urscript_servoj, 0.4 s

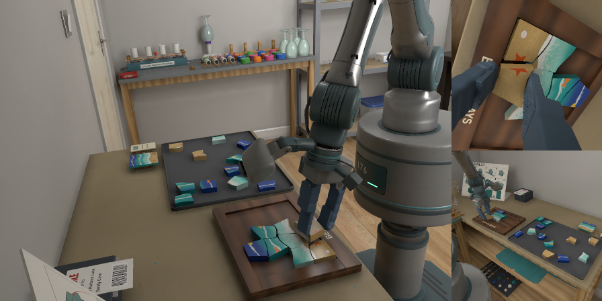R joints -34 36 103 -14 30 131, 542 306 59, 23 1 -97, 97 8 23, 36. Torso joints 90. Base. Camera 856 877 515, -25 -88 -40, -95 30 -8
servoj([-0.5898, 0.6270, 1.8052, -0.2443, 0.5215, 2.2795])
rq_move(154)
set_torso([0.090])
set_base([0.000, 0.000, 0.0000])

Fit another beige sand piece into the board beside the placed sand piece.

servoj([-0.5875, 0.6245, 1.8103, -0.2450, 0.5191, 2.2781])
rq_move(164)
set_base([0.000, 0.000, -0.0002])
